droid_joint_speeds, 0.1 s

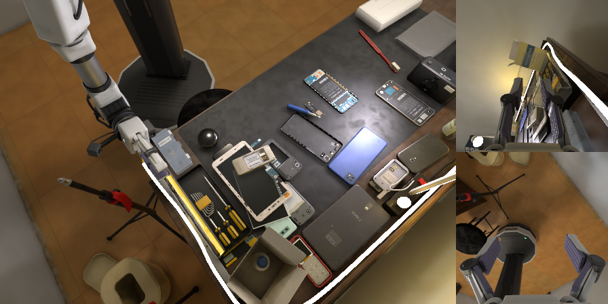R joints 122 0 68 0 -54 0, 679 -249 249, 0 0 -100, 0 -100 0, 96. L joints 87 -11 80 -122 -86 -80, 653 317 89, 68 73 -1, 18 -19 -96, 29. Torso joints 691. Camera 814 520 618, -38 -10 -92, -14 99 -5

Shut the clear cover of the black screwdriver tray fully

[0.00, 0.00, 0.00, 0.00, 0.00, 0.00, 0.00, 0.14, -0.01, 0.17, 0.28, 0.28, 0.88, 0.73, 0.000]
